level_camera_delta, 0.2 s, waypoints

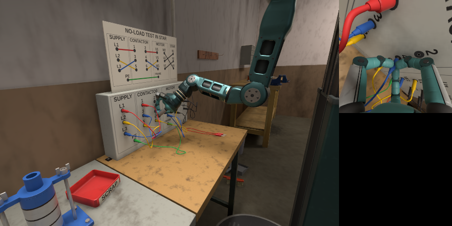R -70 218 815, -67 52 53, 35 -40 85, 7, tips 0 -13 136, 8 4 134, -12 7 136. Base. Camera 381, -1 27 96, 100 4 0

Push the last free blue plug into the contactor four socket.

R500500500500500500493t499519483i490494495m523481470
